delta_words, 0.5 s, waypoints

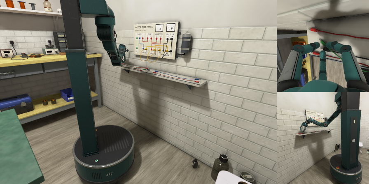R -201 287 1703, -9 88 46, 19 47 -86, 21, tips 0 -19 152, 16 10 152, -16 9 152. Base. Camera 1133, 0 37 93, 100 -1 0

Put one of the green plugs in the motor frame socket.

R left 1 down 18 away 13 cw 2 tipleft 1 close 1t500501500i500500500m500500500 B500500500
